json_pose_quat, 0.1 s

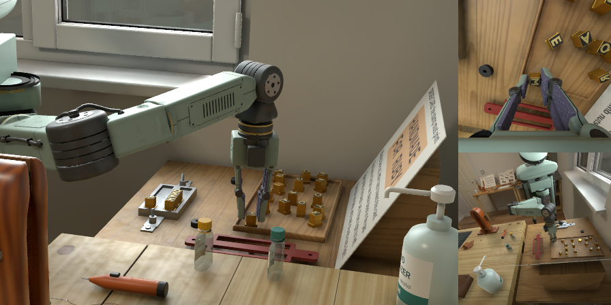R 697 -60 39, 0 0 -100, 100 6 0, 24. Base. Camera 635 -1395 585, 1 95 -31, 100 0 4
{"arm": {"position": [0.697, -0.060, 0.039], "rotation": [0.000, 0.684, 0.729, -0.001], "gripper": 0.024}, "base": [0.000, 0.000, 0.000]}

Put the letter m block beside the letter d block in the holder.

{"arm": {"position": [0.697, -0.059, 0.039], "gripper": 0.015}}
